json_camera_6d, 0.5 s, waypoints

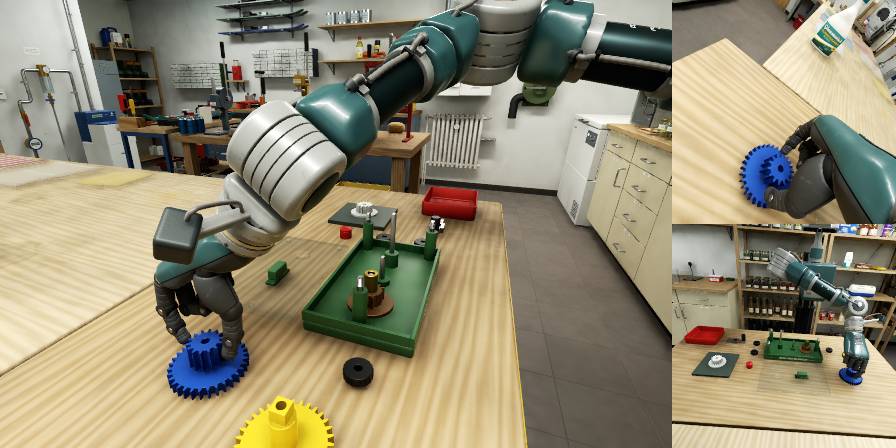R -139 123 370, 0 93 37, -93 -14 35, 29, tips 16 16 124, 16 77 125, 7 44 66, -10 41 58, -22 41 53. Base. Camera 290, -1 -93 -37
{"arm": {"position": [-0.139, 0.123, 0.370], "rotation": [-0.378, 0.343, -0.860, -0.926, -0.135, 0.353], "gripper": 0.029, "thumb": [0.016, 0.016, 0.124], "index": [0.016, 0.077, 0.125], "middle": [0.007, 0.044, 0.066], "ring": [-0.010, 0.041, 0.058], "little": [-0.022, 0.041, 0.053]}, "base": [0.000, 0.000, 0.000]}

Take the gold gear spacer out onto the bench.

{"arm": {"position": [-0.138, 0.095, 0.359], "rotation": [-0.377, 0.343, -0.860, -0.926, -0.135, 0.353], "gripper": 0.033, "thumb": [0.016, 0.013, 0.124], "index": [0.015, 0.079, 0.126], "middle": [0.007, 0.043, 0.074], "ring": [-0.010, 0.040, 0.063], "little": [-0.021, 0.039, 0.058]}, "base": [0.000, 0.000, 0.000]}
